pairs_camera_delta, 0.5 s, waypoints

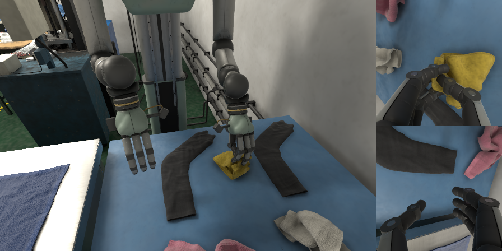R -127 94 524, 15 94 30, 32 24 -91, 50, tips 0 -35 145, 23 32 146, 0 33 147, -23 33 146. L 171 107 630, 10 98 16, -44 -10 89, 0, tips 0 4 142, 23 8 141, 0 -12 150, -23 10 141. Base. Camera 1378, -2 -78 -62

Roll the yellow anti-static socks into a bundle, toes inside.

R: position x=+0 y=+0 z=+0 grip=+1 thumb thumb_x=+0 thumb_y=-1 thumb_z=+0 index index_x=+0 index_y=+1 index_z=+0 middle middle_x=+0 middle_y=+0 middle_z=+0 ring ring_x=+0 ring_y=+0 ring_z=+0 | L: position x=-10 y=-8 z=+20 rotation rx=-12.5 ry=+5.6 rz=-1.3 thumb thumb_x=+0 thumb_y=-16 thumb_z=-10 index index_x=+0 index_y=+0 index_z=-1 middle middle_x=+0 middle_y=+23 middle_z=-11 ring ring_x=+0 ring_y=+1 ring_z=+0 | base forward=+0 left=+0 turn_left=+0.0
